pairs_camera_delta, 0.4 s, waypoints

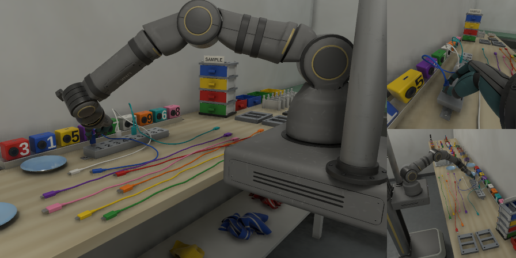R -282 20 958, -48 62 61, 65 -22 73, 3, tips 13 29 104, 14 51 106, 5 38 55. Base. Camera 326, 0 -96 -26

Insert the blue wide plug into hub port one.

position x=+6 y=+5 z=-4 rotation rx=+0.8 ry=-1.0 rz=-1.0 grip=-3 thumb thumb_x=+2 thumb_y=+22 thumb_z=-10 index index_x=+3 index_y=-23 index_z=-10 middle middle_x=+0 middle_y=+0 middle_z=-1 | base forward=+0 left=+0 turn_left=-0.1
